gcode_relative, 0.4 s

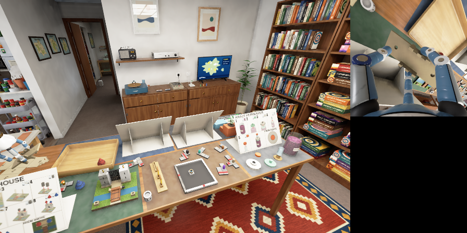R 606 -38 266, 22 -12 -97, 11 -98 15, 69, tips 0 -49 147, 34 19 153, -34 18 153. Base. Camera -213 -653 801, 84 -26 -47, -31 -95 -2

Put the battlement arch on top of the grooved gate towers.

G91 G1 X-24.8 Y-94.6 Z-0.1 A-6.3 B8.3 C28.0 S53.9
